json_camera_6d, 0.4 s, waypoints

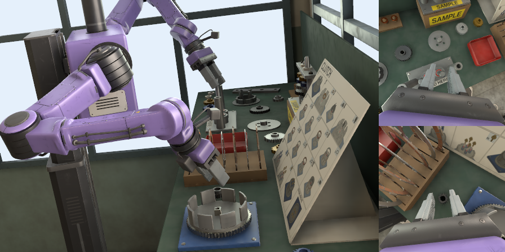R 62 119 1149, 51 65 56, 64 15 -75, 38. L 93 -146 1633, 54 84 -5, -57 32 -76, 31. Base. Camera 1341, -13 -94 -30
{"right": {"position": [0.062, 0.119, 1.149], "rotation": [0.574, -0.747, 0.334, 0.638, 0.153, -0.755], "gripper": 0.038}, "left": {"position": [0.093, -0.146, 1.633], "rotation": [0.621, -0.436, -0.651, -0.569, 0.320, -0.757], "gripper": 0.031}, "base": [0.000, 0.000, 0.000]}

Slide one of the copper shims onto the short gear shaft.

{"right": {"position": [0.062, 0.119, 1.149], "rotation": [0.574, -0.747, 0.334, 0.638, 0.153, -0.755], "gripper": 0.038}, "left": {"position": [0.093, -0.187, 1.621], "rotation": [0.627, -0.444, -0.640, -0.555, 0.322, -0.767], "gripper": 0.034}, "base": [0.000, 0.000, 0.000]}
